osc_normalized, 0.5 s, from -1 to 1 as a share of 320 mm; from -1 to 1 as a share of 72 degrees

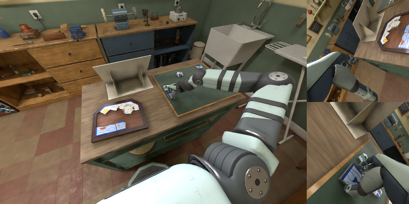R 516 -320 24, 1 0 -100, 99 11 0, 31, tips 13 10 105, 12 70 105, 5 37 57, -8 34 51. L 424 377 275, 1 0 -100, -87 50 -1, 81, tips 13 10 103, 18 -89 104, 3 -90 105, -11 -90 102. Base. Head -21 53. Camera 121 -27 564, 56 -22 -80, -37 -93 0

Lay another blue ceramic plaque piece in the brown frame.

[-0.005, 0.001, 0.098, 0.002, 0.008, 0.000, 0.59, 0.000, 0.000, 0.000, 0.003, 0.000, 0.000, 0.000, 0.002, -0.010, 0.000, 0.002, -0.009, 0.000, 0.000, 0.000, 0.000, 0.000, 0.000, -1.00, 0.000, 0.000, 0.000, 0.000, 0.000, 0.000, 0.000, 0.000, 0.000, 0.000, 0.000, 0.000, 0.000, 0.000, 0.000, 0.000, 0.000]
